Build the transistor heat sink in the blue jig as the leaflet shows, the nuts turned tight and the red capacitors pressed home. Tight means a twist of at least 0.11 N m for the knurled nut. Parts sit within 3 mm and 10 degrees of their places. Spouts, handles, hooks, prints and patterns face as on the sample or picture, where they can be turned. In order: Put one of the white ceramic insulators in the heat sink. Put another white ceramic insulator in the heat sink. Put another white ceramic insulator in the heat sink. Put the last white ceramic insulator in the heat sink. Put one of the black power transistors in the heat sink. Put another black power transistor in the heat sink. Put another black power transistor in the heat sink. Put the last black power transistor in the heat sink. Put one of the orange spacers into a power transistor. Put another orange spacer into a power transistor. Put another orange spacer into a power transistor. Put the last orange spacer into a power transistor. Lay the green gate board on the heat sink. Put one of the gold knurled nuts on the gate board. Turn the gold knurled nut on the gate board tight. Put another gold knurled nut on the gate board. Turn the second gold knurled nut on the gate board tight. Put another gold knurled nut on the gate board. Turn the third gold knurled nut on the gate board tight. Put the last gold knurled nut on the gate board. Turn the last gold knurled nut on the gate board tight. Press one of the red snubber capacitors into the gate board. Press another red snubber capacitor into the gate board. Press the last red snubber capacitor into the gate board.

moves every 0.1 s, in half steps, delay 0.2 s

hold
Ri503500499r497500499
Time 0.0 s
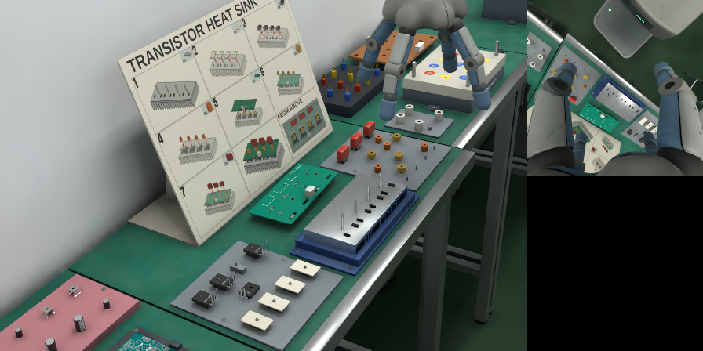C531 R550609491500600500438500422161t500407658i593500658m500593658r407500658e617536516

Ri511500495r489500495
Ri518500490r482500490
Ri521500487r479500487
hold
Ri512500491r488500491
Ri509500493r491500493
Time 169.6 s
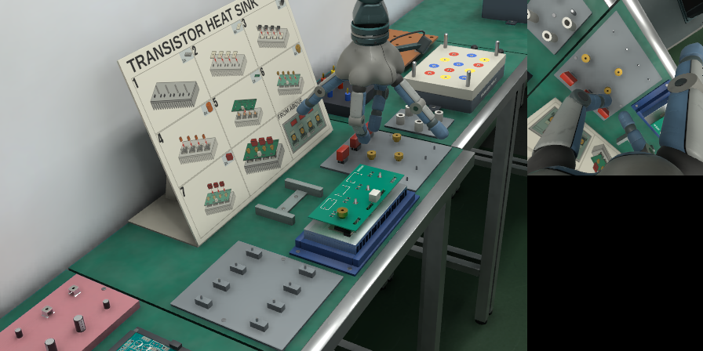C531 R536646529500600499459499409024t500479657i624500638m500522658r376500638e603553522

R506528511502462500500
R502516502500480502500
hold
R500500500
hold
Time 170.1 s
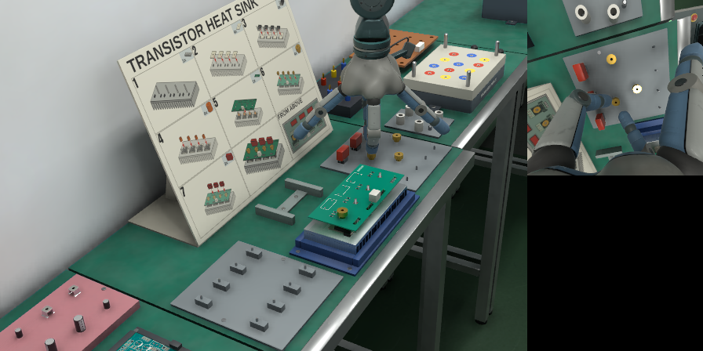C531 R538653532500600500496500400024t500479657i624500638m500522658r376500638e601555524

hold
R500508500
R500516500
R500520500500502498500
R500520500
R500516500
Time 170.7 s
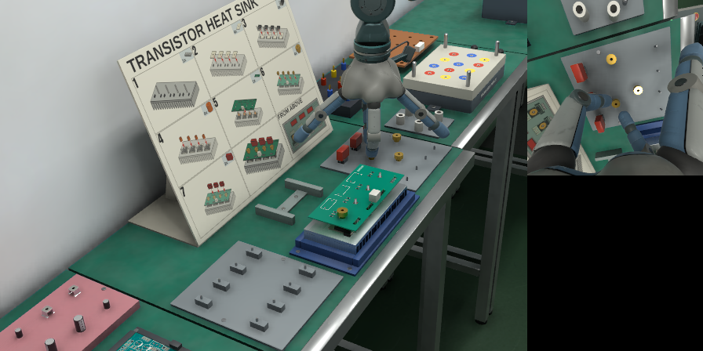C531 R538655532500600500496500400024t500479657i624500638m500522658r376500638e601555524

R502512500
R500506500
hold
hold
R500500500t500505500m500495500
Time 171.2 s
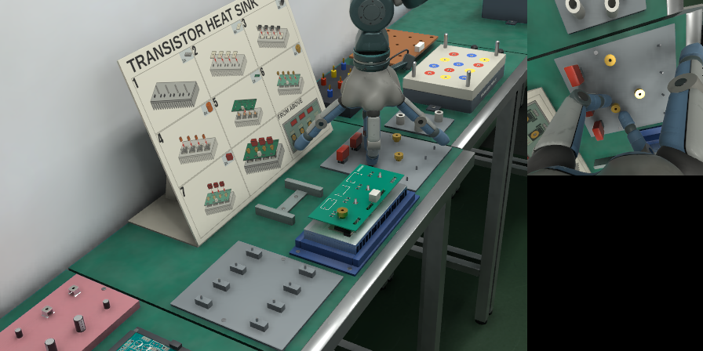C531 R538658532500600500495500400024t500479657i624500638m500522658r376500638e599556524

hold
Rt500505500m500495500
Rt500505500m500495500
Rt500505500m500495500
Rt500502499m500497498r500500501
Ri498500502m500496497r501500502
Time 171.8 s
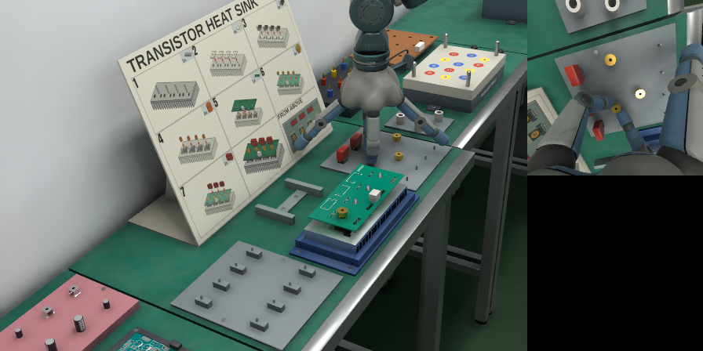C531 R538658532500600500495500400013t500485658i624500638m500517658r376500638e599556524

Ri497500502r504500503
Ri497500503r505500504
Ri497500503m500497499r505500504
Ri495500504m500498499r504500503
Ri498500502r503500503
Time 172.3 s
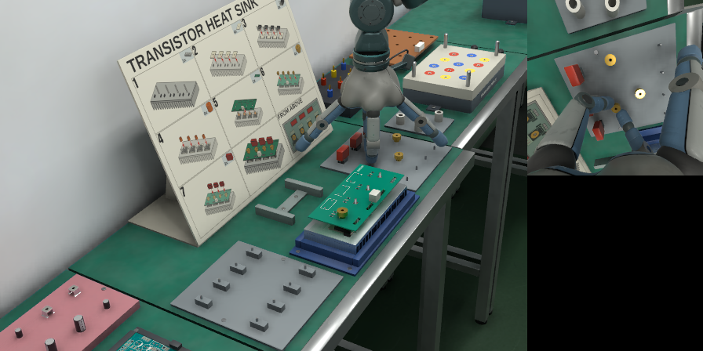C531 R538658532500600500495500400012t500485658i621500641m500516657r379500641e599556524

R500494500t500503498i498500501m500495498r504500503
R500486500t500504498i497500502m500494497r506500504
R499472492500496500500i496500503
R495456482500490500500i493500505r506500504
R490446461500484500500i493500505
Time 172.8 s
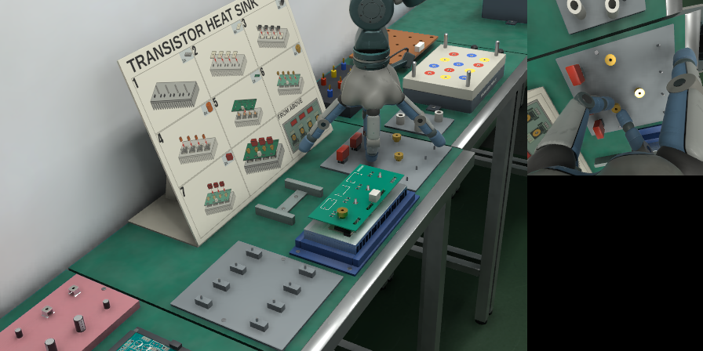C531 R538657532500600500495500400012t500485657i617500644m500516657r386500646e599556524

R484444436500480500500r504500503
R479450414500476500500i496500502
R478458402500474500500
R477468398500474500500
R475476397500474500500
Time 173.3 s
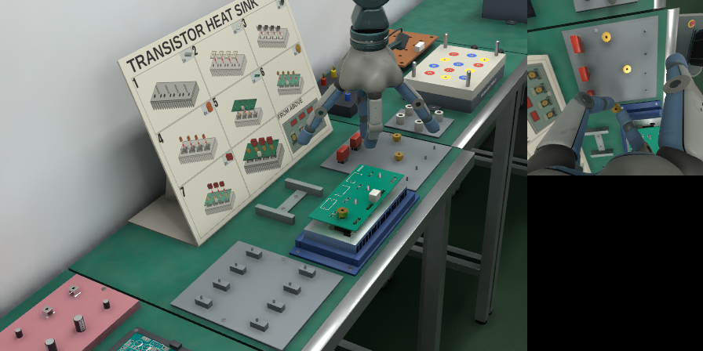C531 R535644520500600500510500400012t500485657i609500650m500516657r392500650e602553520

R474482395500472500500
R474490393500472498500
R475498401500476500500
R479510412500478500500
R487516437498484500500
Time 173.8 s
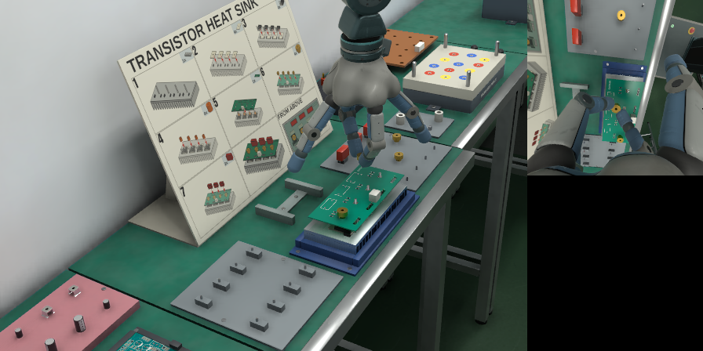C531 R528638492500600501534500406012t500485657i607500650m500516657r393500651e595552510

R493520467498490500500e484516488
R497518490e493512497
hold
hold
hold
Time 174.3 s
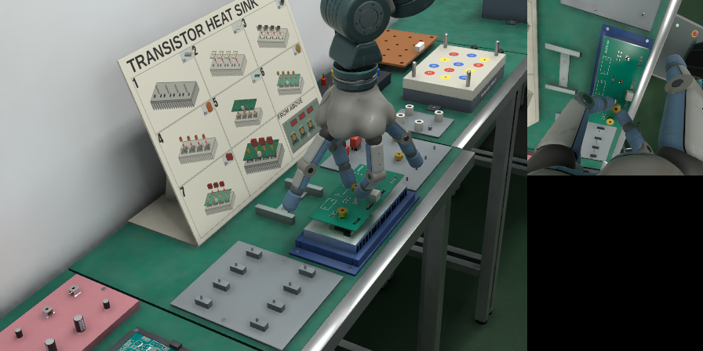C531 R525641478500600500545500411012t500485657i607500650m500516657r393500651e589555504

hold
R500500500
hold
R500504500
R498508498i501500500m500495498r499500499
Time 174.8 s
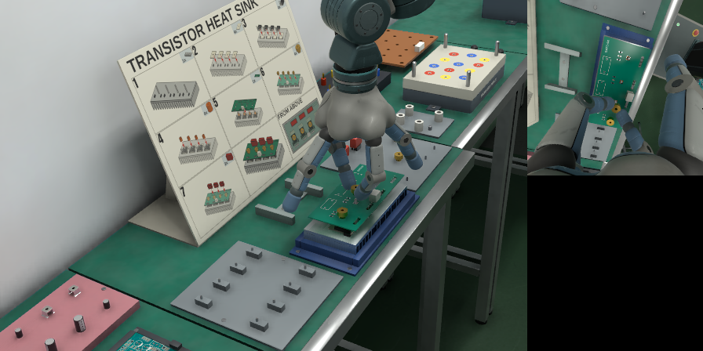C531 R525642478500600500545500411012t500485657i607500650m500516657r393500651e589555505

R498510498t500503499
R498510500i502500499m500496499r498500499
R500510502r498500499
R500510502500506500500
R500506500500546500500i501500499m500495498r499500499
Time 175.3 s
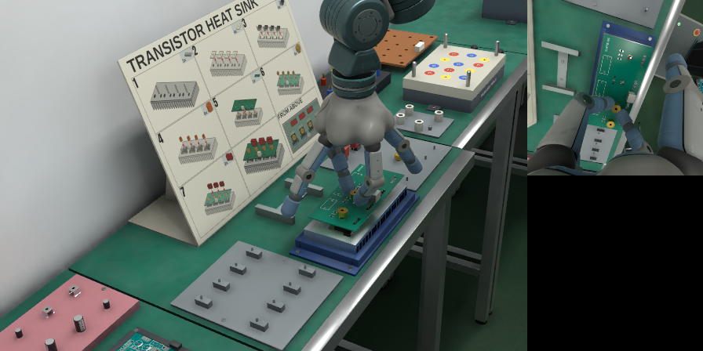C531 R525644478500600500545500411012t500485657i609500650m500516658r391500650e588556504

R500502500500588500500i501500499
R500500500500610500500t500502499r499500499
R500500500500606500500i501500499
R500500498500568500500
R500500498500526500500
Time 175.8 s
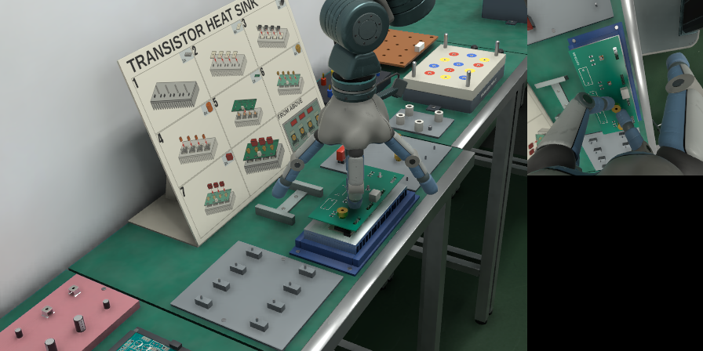C531 R525645478500600500495500400011t500485657i610500649m500516658r390500649e587555504

hold
R500500500500500500500
hold
Rt500502499m500498499
Rt500499500m500499500
R502498498t500498500m500502500
R502492500
R502488500
R502488500
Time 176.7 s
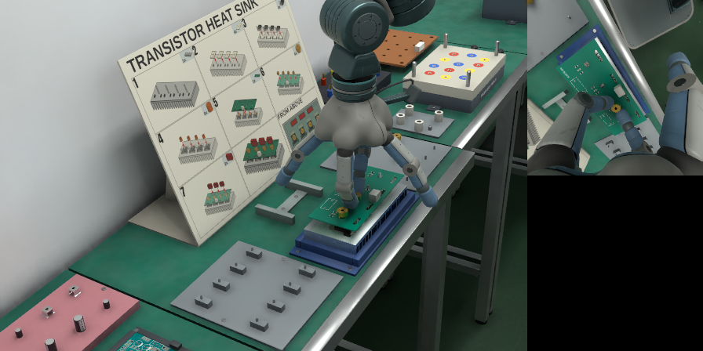C531 R525645478500600500465500406014t500483658i611500648m500516658r389500648e587555504

R502492500500478500500i506500496r494500496
R502494500500438500500i508500494r491500493
R500498500500406500500i508500494r490500493
R500500500500396500500i507500495r492500494
R500500502500396500500r495500496
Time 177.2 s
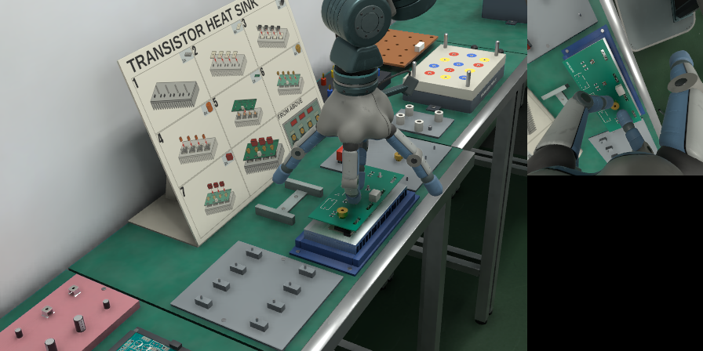C531 R525643478500600500476500403015t500483657i613500646m500517658r387500647e588555504

R500500502500396500500i504500497
R500500500500396500500r499500499
R500500500500396500500i502500498r499500499
R500500500500418500500i501500499
R500500500500458500500
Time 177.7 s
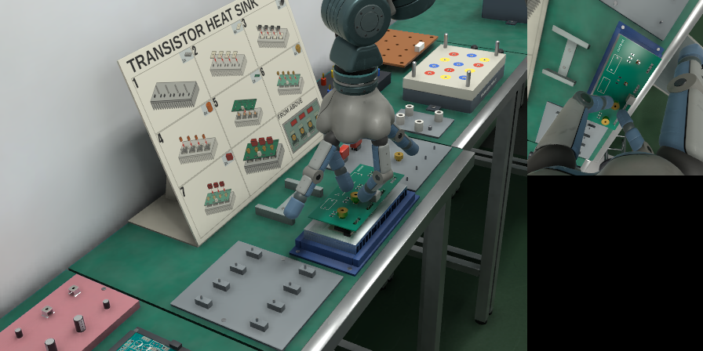C531 R525643478500600500571500429015t500483657i623500639m500517658r377500639e588554504

hold
hold
Rt500505500m500495500
hold
Rt500505500m500495500
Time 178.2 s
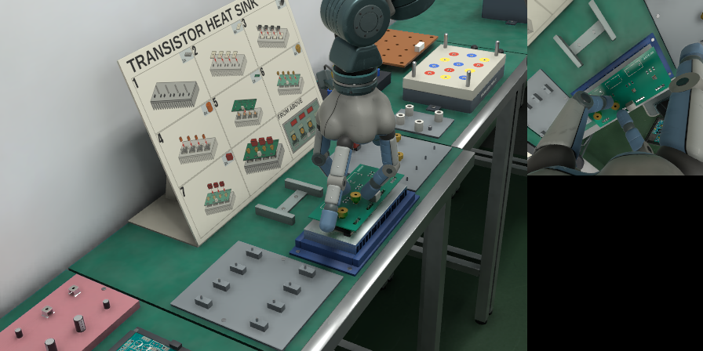C531 R525643478500600500592500460015t500483657i624500638m500517658r376500638e588554504

Rt500505500m500495500
Rt500505500m500495500
Rt500505500m500494500
Rt500503499m500496498
Rt500506497i497500503m500491495r502500501
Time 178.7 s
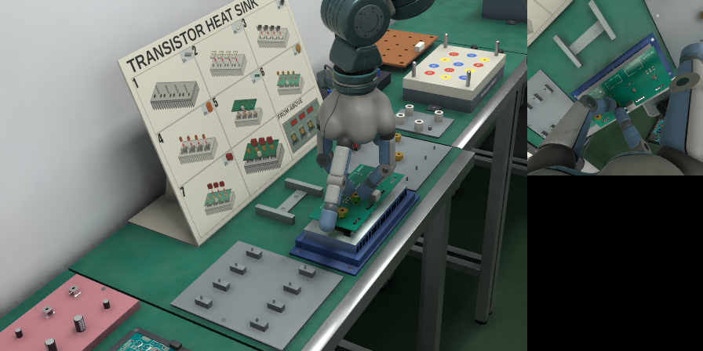C531 R525643478500600500592500460001t500490658i624500638m500510658r376500638e588554504

Rt500509495i493500506m500486492r505500505
Rr507500506
Ri493500505r507500505
Ri493500505r507500505
Ri493500505r507500505
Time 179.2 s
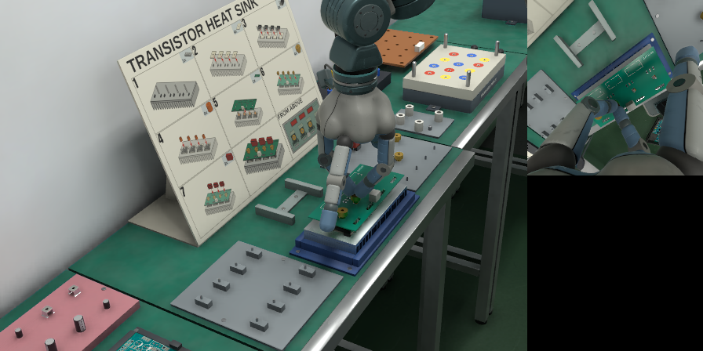C531 R525642478500600500591500460000t500493657i619500643m500508657r380500642e588554504

Ri493500505r507500505
Ri493500505r507500505
Ri493500504r507500504
R500502500500526500500i493500504r507500504e500510502
R500502500500572500500r507500504
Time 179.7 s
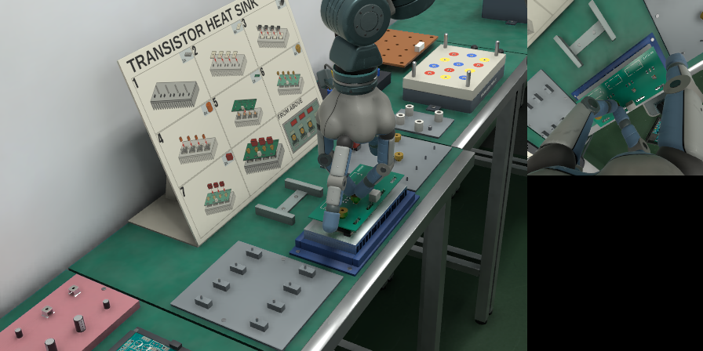C531 R525642478500600500592500460000t500493657i608500650m500508657r391500650e588554504

R500502500500608500500i495500503r507500503
R500502500502620500500i496500502
R500502500500622500500r504500502
R500502500500622500500
R500502500500620500500t500509495i498500500
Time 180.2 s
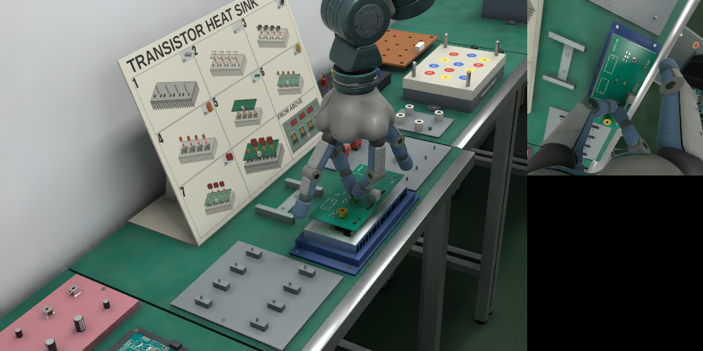C531 R525642478500600500548500412000t500493657i600500655m500508657r401500655e588555504

R500502500500620500500
R500502500500622500500i499500500
R500502500500622500500
R500502500500620500500
R500502500500620500500
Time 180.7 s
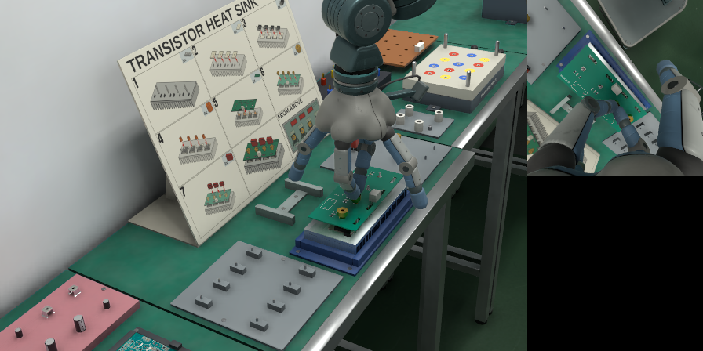C531 R525643478500600500443500418000t500493657i597500655m500508657r403500656e588554504

R500502500498622500500e501508504
R500502498498622500500
R500502498500620500500
R500502498500620500500
R500502500500622500500
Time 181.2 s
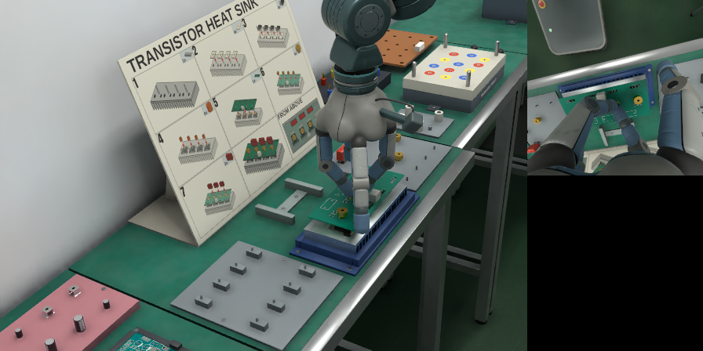C531 R525643478500600500401500513000t500493657i597500655m500508657r403500656e588555504

R500502500500622502500
R498502500500622500500
R498502500500620500500
R498502500500620500500
R498502500500622502500
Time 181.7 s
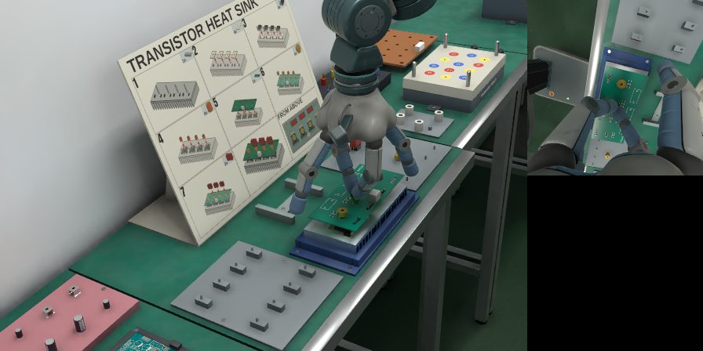C531 R525643478500600500466500594000t500493657i597500655m500508657r403500656e588554504

R498502500500622502500
R498502500500622502500
R498502502500596500500t500507496i502500499m500488494r497500498e500502502
R500500502500548500500t500502498i513500493m500495497r487500493
Rt500496499i517500490m500503499r479500487
